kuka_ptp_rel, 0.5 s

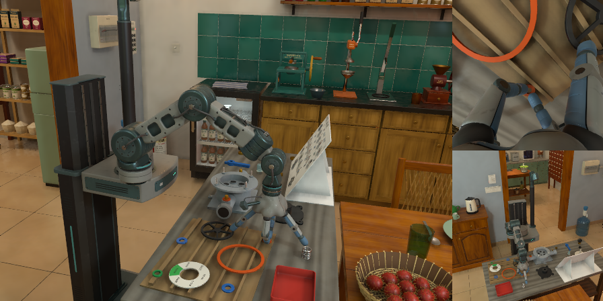R joints 58 -61 48 82 0 50 -88, 609 -112 23, 0 0 -100, -2 100 0, 8, tips 0 -12 156, 117 0 144, 0 15 156, -117 0 144. Torso joints 582. Base. Camera 816 -1187 705, -30 89 -34, 94 33 3

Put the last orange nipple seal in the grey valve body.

PTP_REL {A1 -0.01, A2 -0.02, A3 -1.57, A4 0.27, A5 0.02, A6 1.27, A7 0.01}
GRIP(0.0)
SET_index({index_x -9.0, index_y 0.0, index_z 6.0})
SET_ring({ring_x 9.9, ring_y 0.0, ring_z 5.6})
